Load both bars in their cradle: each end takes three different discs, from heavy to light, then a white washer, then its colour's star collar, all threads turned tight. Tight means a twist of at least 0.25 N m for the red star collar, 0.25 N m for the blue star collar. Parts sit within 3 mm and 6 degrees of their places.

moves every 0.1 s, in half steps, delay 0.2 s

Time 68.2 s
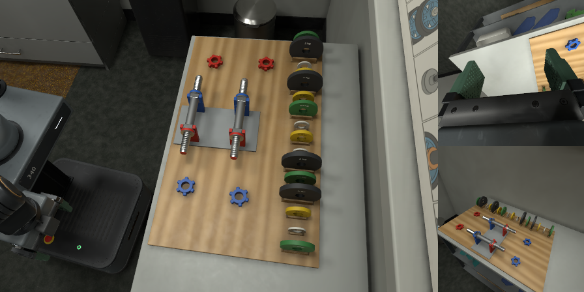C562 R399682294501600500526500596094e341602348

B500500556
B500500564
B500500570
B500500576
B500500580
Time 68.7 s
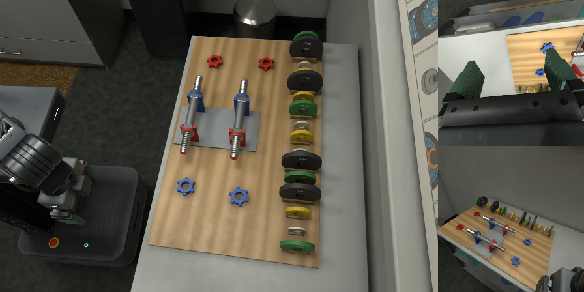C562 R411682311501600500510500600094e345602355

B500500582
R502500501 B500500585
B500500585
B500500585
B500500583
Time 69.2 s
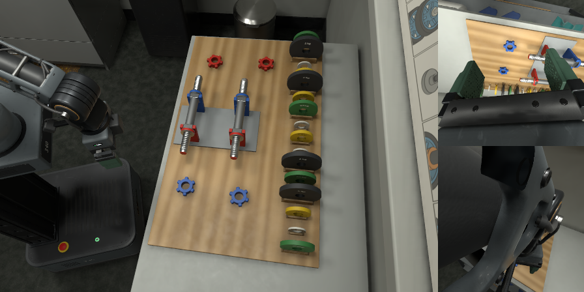C562 R425682347501600500478500598094e348602367

B500500580
B500500576
B500500570
B500500564
B500500557
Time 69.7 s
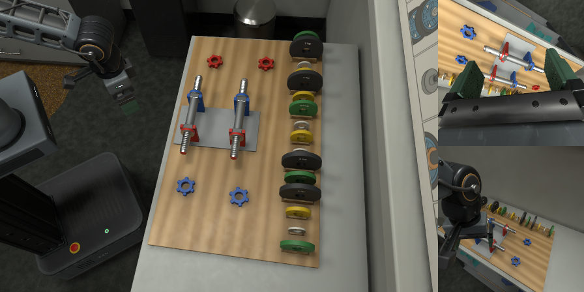C562 R427682382501600500451500587094e348602379

R499500498 B500500549
B500500540
B500500530
B500500520
B500500511
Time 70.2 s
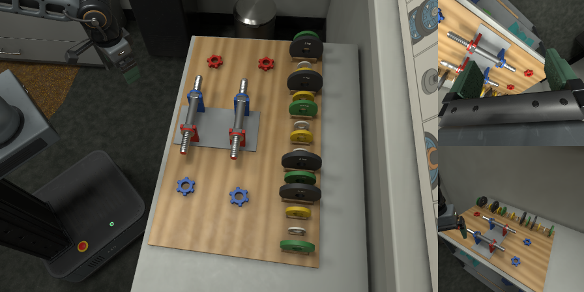C562 R423682402501600500437500577094e345602387

R501500498 B504500503
B516500500
B531500499
B545500499
B554500499
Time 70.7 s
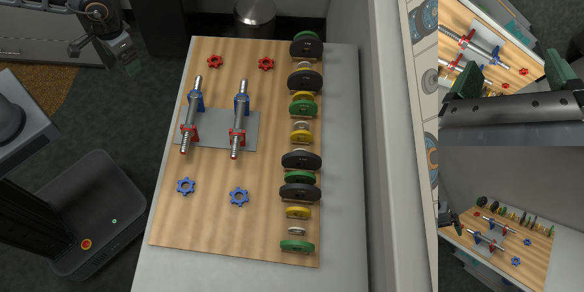C562 R423682408501600501434500575094e347601390

R502500501 B559500500
B559500500
B554500500
B545500500
B532500500
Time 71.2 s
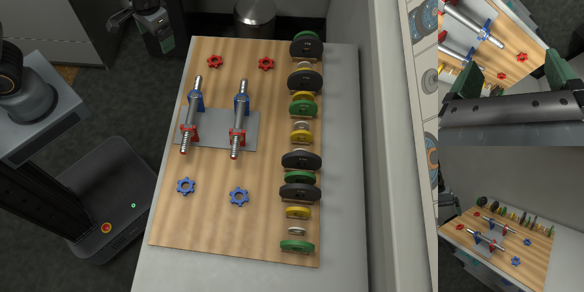C562 R447682428501600501434500575094e367602408

B516500500
B505500496
B503500487
B507500475
R504502501 B511500463
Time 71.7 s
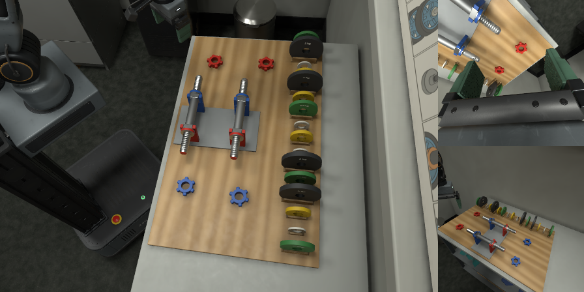C562 R455682435501600501434500575094e378602417

B514499453
B516499443
R501500498 B519499436
B521499431
B523498424
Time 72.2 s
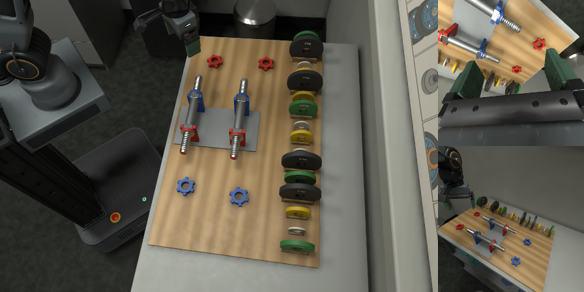C562 R463682423501600500445500584094e384602415

B524498420
R501500498 B525498418
B526498418
B525498418
B524498421
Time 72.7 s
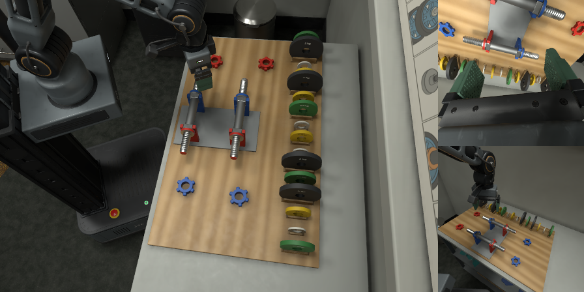C562 R475682391501600500473500596094e396602409

B523498425
B521498432
B519499440
B516499448
R499500502 B514499456
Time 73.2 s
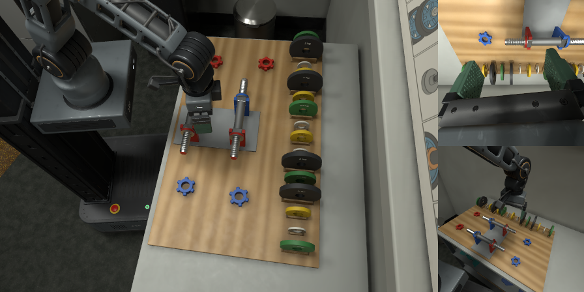C562 R478682364501600500498500600094e407602400

B511499465
B507499477
R501498502 B503499490
hold
hold
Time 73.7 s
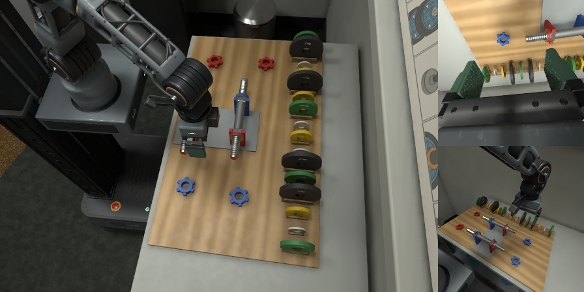C562 R476682348501600500513500599094e411602394

hold
hold
R516510496500500500460 B500500500
R532522491501500498460
R550532486501500498460
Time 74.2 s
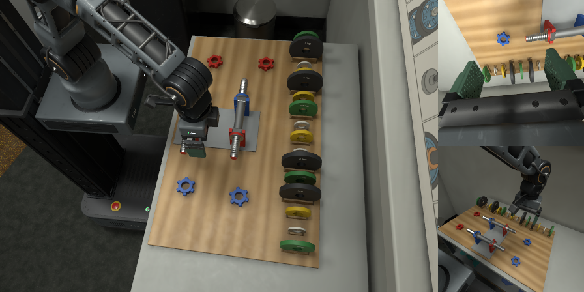C562 R476682348501600500513500599094e411602394

R560538481499500498460
R580552476499500496460
R596562473498502493467
R605568469499502489500
R607570470498500487500
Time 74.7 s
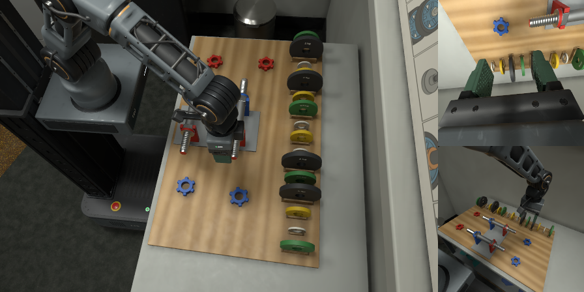C562 R493693343503600500513500599057e423608387

R610570468498500487500
R610570468498502485500
R608570468497502482500
R601572470497502482500
R580574478497502482500
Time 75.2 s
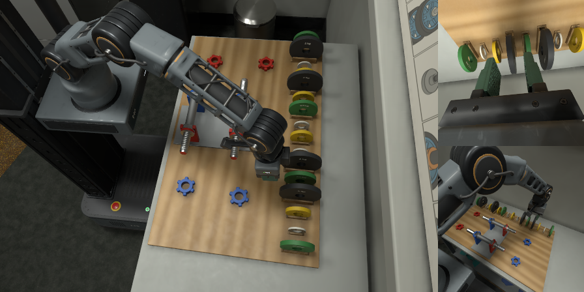C562 R520711335514599499514499599038e443629377

R555574485498502485500
R534562491498502487500
R523552494
R513536498498500493500
R507522498
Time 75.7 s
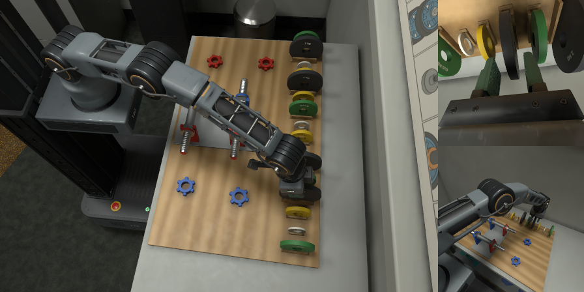C562 R536729330525597497516499599038e454652372

R502510499
hold
hold
hold
R499498502
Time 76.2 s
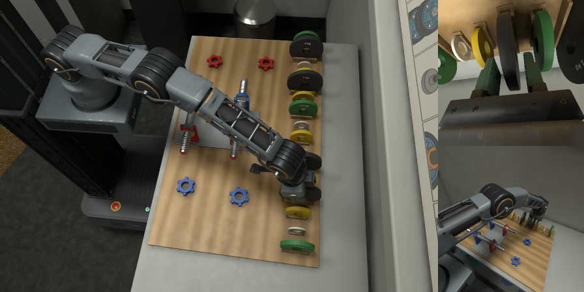C562 R538733330527596496515500599038e455656372

R499500504500500500462
hold
hold
hold
hold
hold
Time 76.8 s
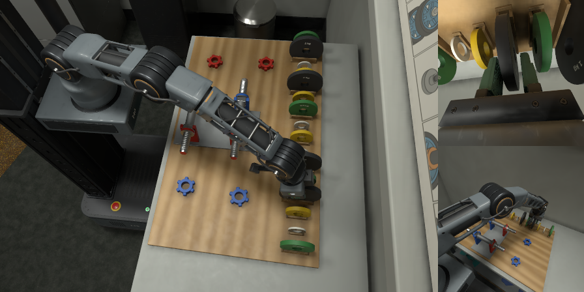C562 R538733331528596496515500599025e455655372

R500498500
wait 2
R500490500
R500478500501500502500
R498460499502500507500
R493446502501500511500
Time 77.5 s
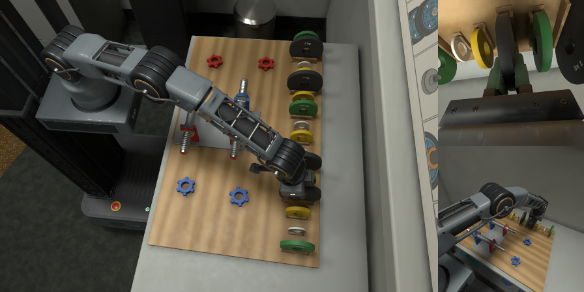C562 R537733331527596496515500599014e455655372

R476450510502500520500
R454454522503500526500
R427468534503500524500
R405482544502500520500
R391496551502500513500
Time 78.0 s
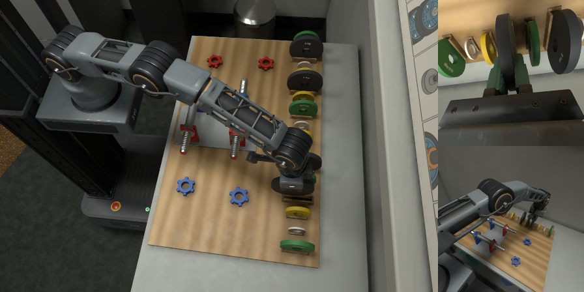C562 R531723333510599499516500599014e454652373

R390502552502500509500
R396504552502500507500
R409504546
R429502535
R446500527
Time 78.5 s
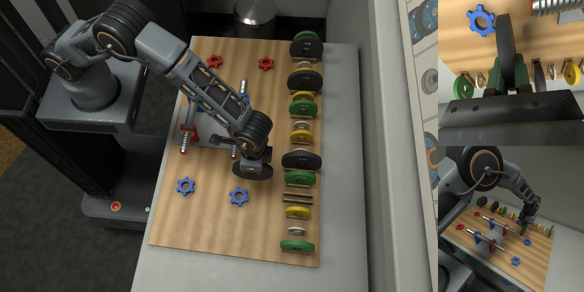C562 R505724346501600500516500599014e444628380

R463498520
R473498515499500502500
R485494508
R494494505
hold
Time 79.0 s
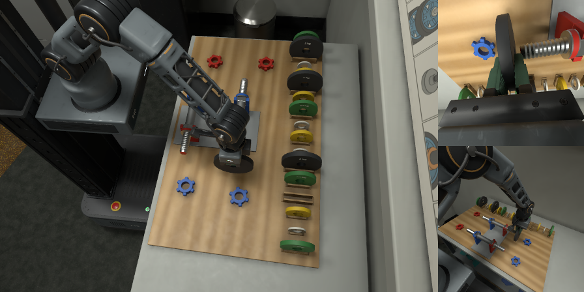C562 R493726352500600500516500599014e438620383

hold
hold
R501494502
R502496507
R503496511
R501494511
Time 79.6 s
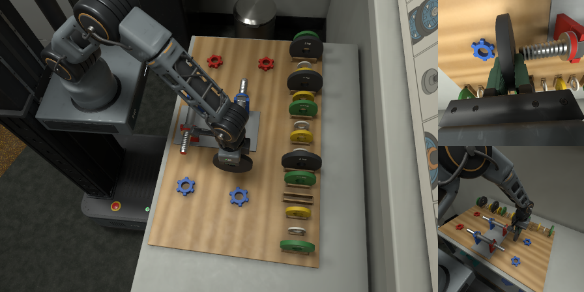C562 R493726353500600500516500599014e438620383

R502492509
R500494508
R501494511
R501494511
hold
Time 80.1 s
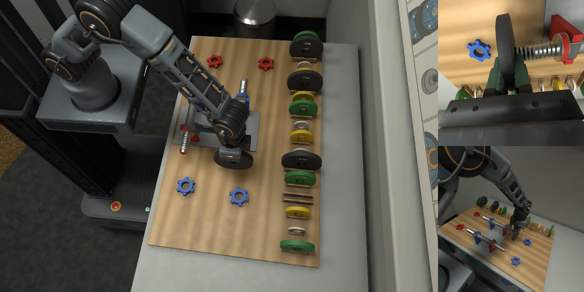C562 R494726355500600500516500599014e438619384

hold
hold
R501492511
R502492521
R504492535
R505494539
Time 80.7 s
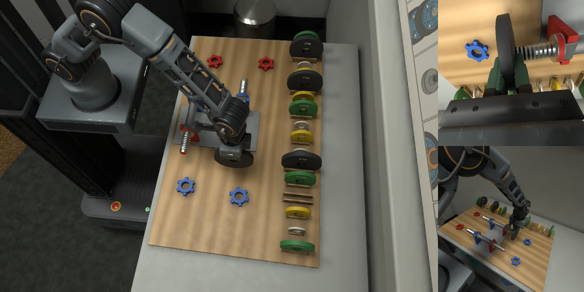C562 R494726357500600500516500599014e438619385

R506494542
R504494541
R502494534
R503492526
R502492515
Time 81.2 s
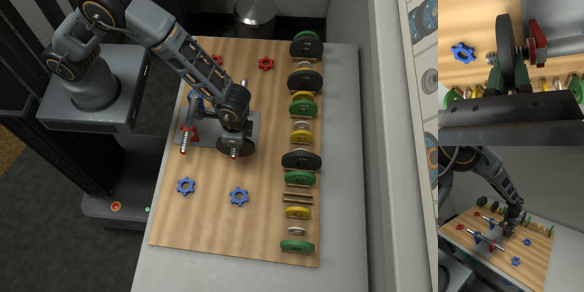C562 R496726367500600500516500599014e439618390

R502498509500500500510
R501500504
R499498502
hold
hold
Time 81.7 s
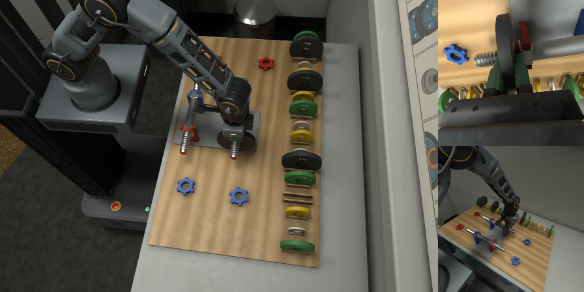C562 R497726371500600500516500599019e439617392

hold
R500490500
R500476500
R500458500501500496500
R502448499
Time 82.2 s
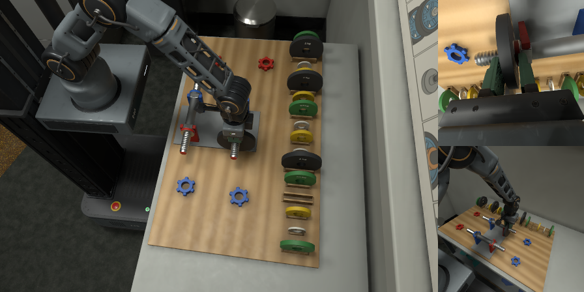C562 R496725371500600500516500599024e439617392

R519450493499500498500
R543460484499500498514
R578476471
R606488461
R620504457
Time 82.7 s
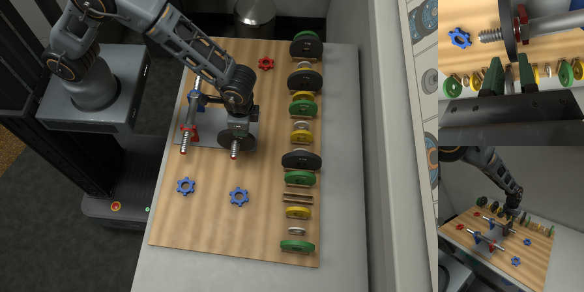C562 R502713369503600500516500599024e435614393

R622516455499500496500
R615532458498500493500
R608544460499500489500
R580556472498500487500
R549558483498500487500
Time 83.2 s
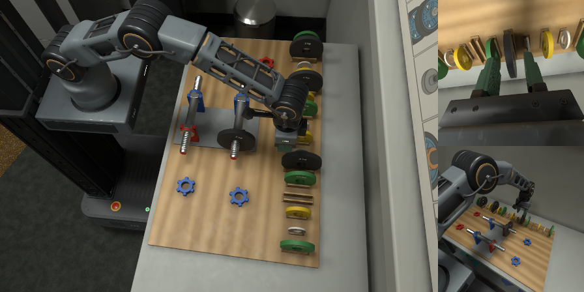C562 R532717358505600500516500599038e452636386

R525554493497500489500
R514552496498500491500
R504540499
R502524501
R502510501
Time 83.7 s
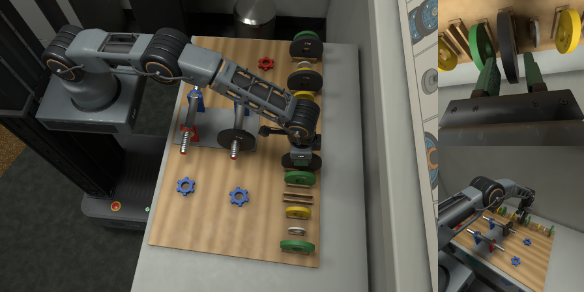C562 R542731354513599499516499599038e459654383

hold
hold
hold
R500500500500500500462
hold
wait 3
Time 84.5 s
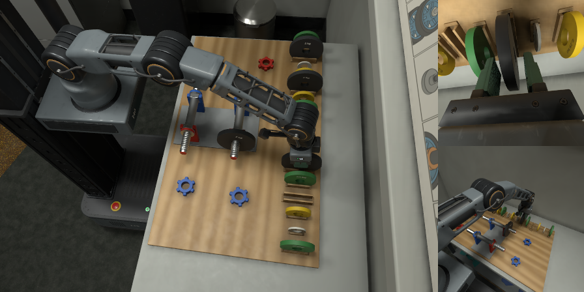C562 R542733354514599498516499599034e460655383

hold
hold
hold
R500494500
R500486500
R498468499499500502500
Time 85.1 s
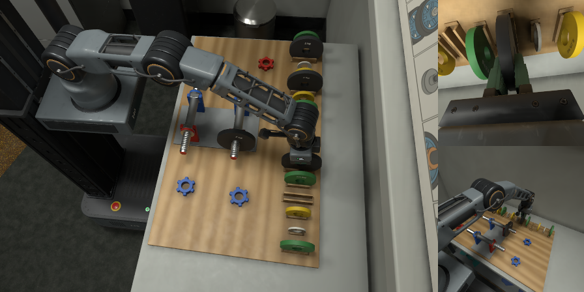C562 R542733354514599498516500599014e460655383

R498448499501500502500
R484440497499500502500
R459442492
R427454486499500502500
R397464481501500502500
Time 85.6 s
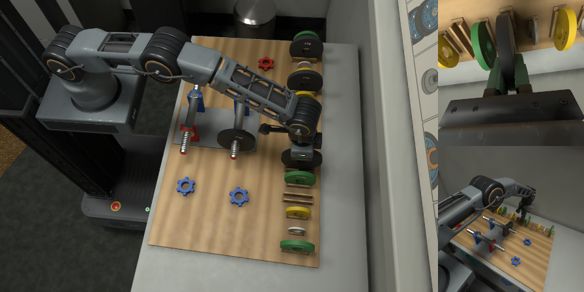C562 R541727354512599499516499599014e459651384

R380478483
R374482481501500504500
R373490485
R374498489502500507500
R373504497502500507500
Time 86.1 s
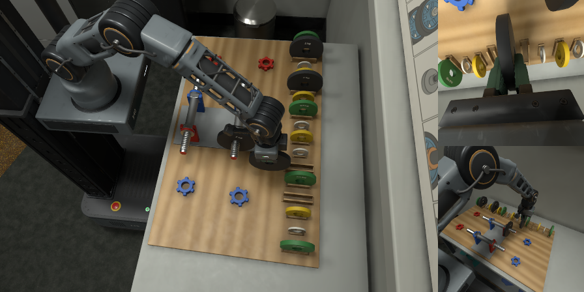C562 R515719350510599499516500599014e444626383

R373508505502500507500
R376512515500500506500
R377514526500500506500
R389512529502500507500
R406510528502500507500
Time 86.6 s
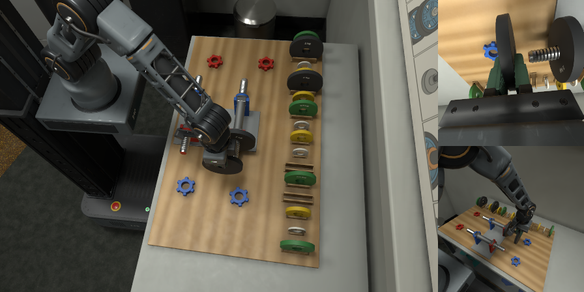C562 R486721349506600500516500599014e429613384

R426506524
R449502518
R465500512501498502500
R474498509
R483498507499500502500
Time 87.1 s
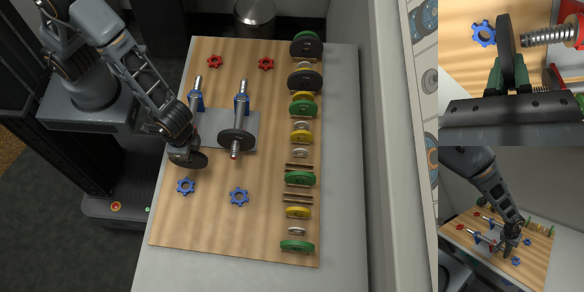C562 R460726356501600500516500599014e420607386

R491496503
hold
hold
hold
R501494502
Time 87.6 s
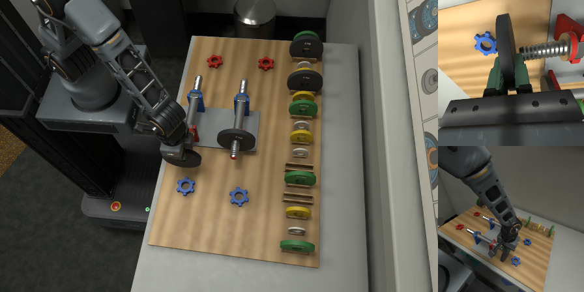C562 R456726358500600500515500599014e418606387

R502494507
R502494509
R501494511
R502494509
R502494509
R500494508
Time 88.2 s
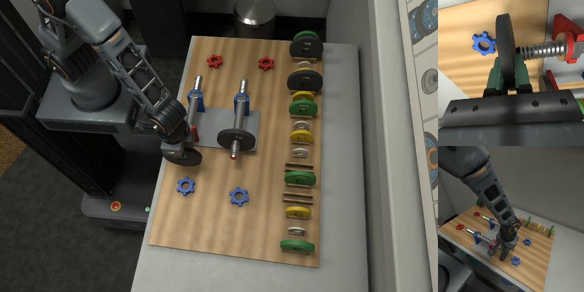C562 R457726359500600500515500599014e419606388

R499494510
R500494508
R501494504
hold
hold
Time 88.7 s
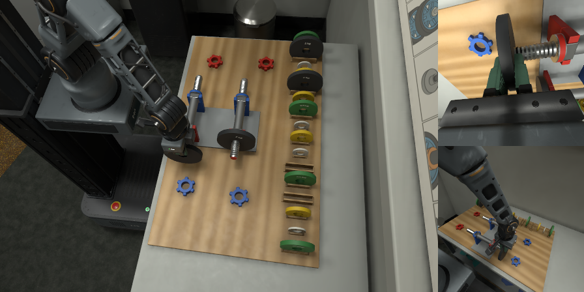C562 R457726361500600500515500599014e419606389

R501494511
R502494521
R504494535
R505492539
R504494543
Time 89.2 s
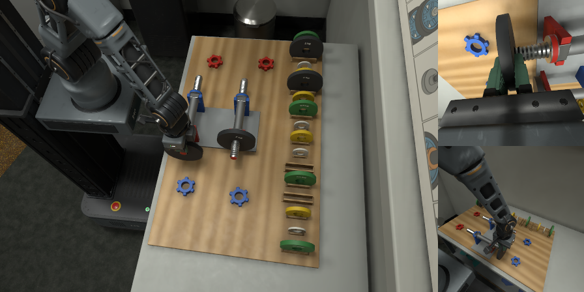C562 R457726364500600500515500599014e419605390

R504494541
R504494535
R503494524
R502494515
R502500509502500501510
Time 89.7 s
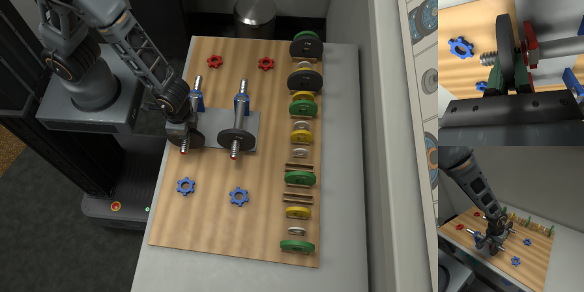C562 R459726374500600500515500599014e419604394

R501500504
R499498502
hold
R499498502500500500500
hold
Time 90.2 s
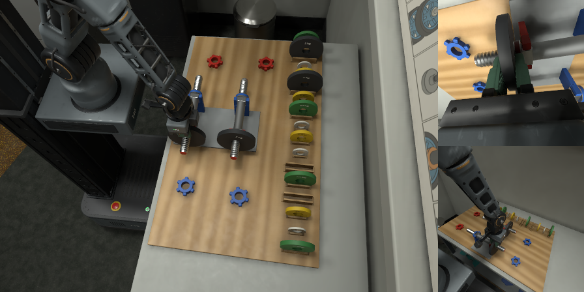C562 R459726376500600500515500599021e419604395

hold
hold
R500490500
R500476500
R500458500499500498500
R504448501499500496500
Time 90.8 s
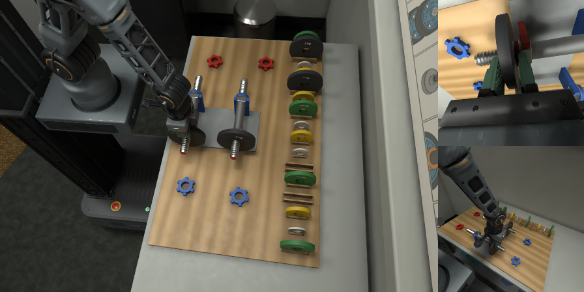C562 R459725376500600500515500599024e419604396

R524450511
R549462525501500498514
R579476543
R600486555
R613492561
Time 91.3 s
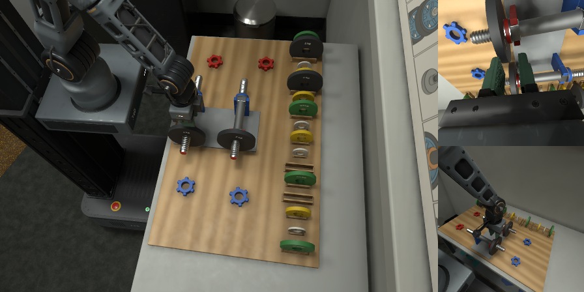C562 R466714380503600500516500599024e411600400

R616496564501500498500
R616498564
R616500564499500496500
R617502562
R619504563499500496500
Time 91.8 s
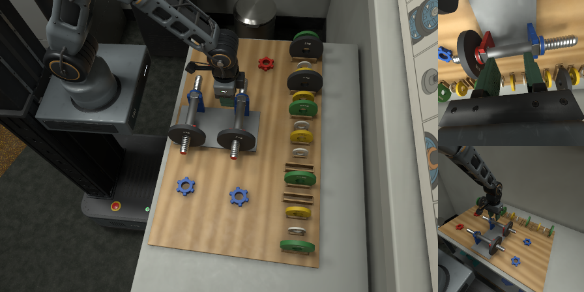C562 R495712396503600500515500599038e427607404

R617510562
R619516563500500494500
R617522562500500494500
R615524562500500492500
R610528558500500492500
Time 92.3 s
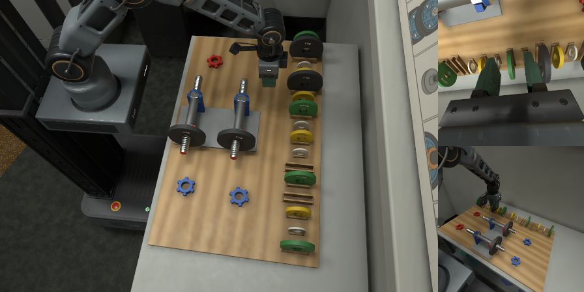C562 R526714413506600499515500599038e446621411

R603534552500500492500
R577544536500500494500
R549552519500500494500
R525554506500500494500
R513552500
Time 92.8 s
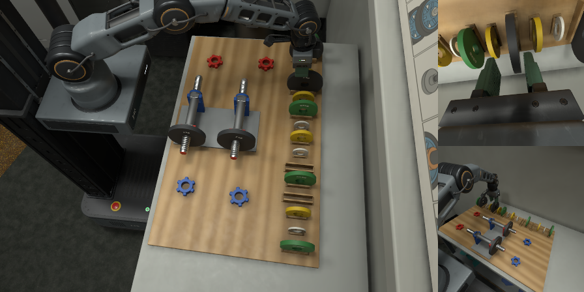C562 R550723425511599499515500599038e462648417

R507540498
R505524497501500498500
R502510499
hold
R500500500
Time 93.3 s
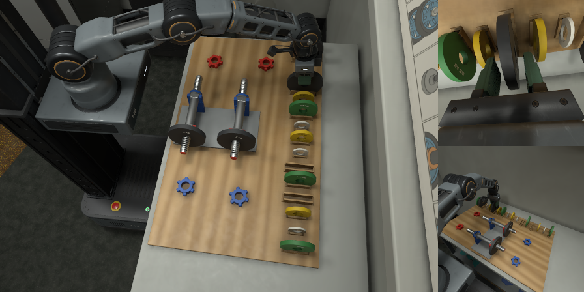C562 R552732426513599499515499599038e465658418

hold
hold
hold
R500500500500500500462
hold
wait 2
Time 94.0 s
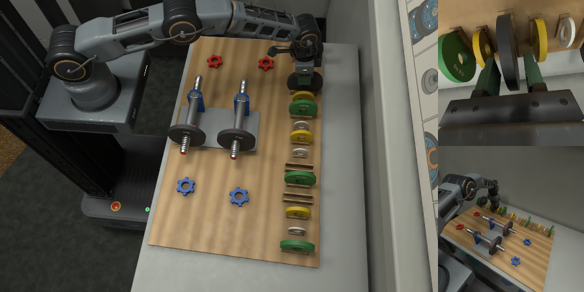C562 R552733426513599499515499599038e465658418

hold
hold
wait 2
R500498500
R500490500
R500478500
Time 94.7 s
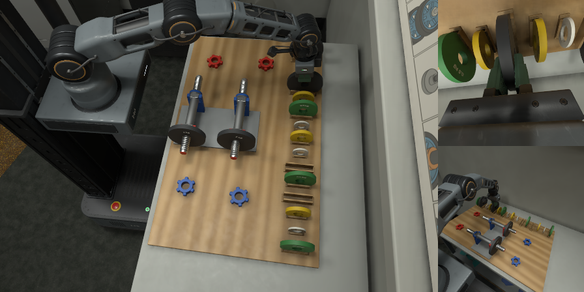C562 R552733426513599499515499599014e465658418

R498460499499500502500
R495444503501500502500
R473442506502500507500
R447454511502500509500
R415468520501500511500
